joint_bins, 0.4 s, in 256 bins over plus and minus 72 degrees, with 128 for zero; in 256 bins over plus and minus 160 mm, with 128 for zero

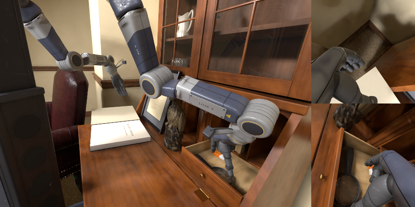R joints 69 27 51 60 10 -101 -137, 135 -565 799, 6 -13 -99, 92 38 1, 70, tips 15 -12 123, 15 103 125, 6 43 74, -10 40 66, -21 39 60. L joints -12 43 14 44 10 -74 37, 596 42 877, -32 -63 -71, -76 -28 59, 70, tips 15 -4 125, 21 -89 126, 4 -89 125, -12 -90 122, -27 -92 108. Torso joints 699. Camera -335 -458 1127, 92 26 -31, 29 -96 4

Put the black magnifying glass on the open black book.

137 131 126 108 124 142 121 187 128 128 128 128 128 128 128 128 128 128 128 128 128 128 128 128 128 128 128 128 128 128 187 128 128 128 128 128 128 128 128 128 128 128 128 128 128 128 128
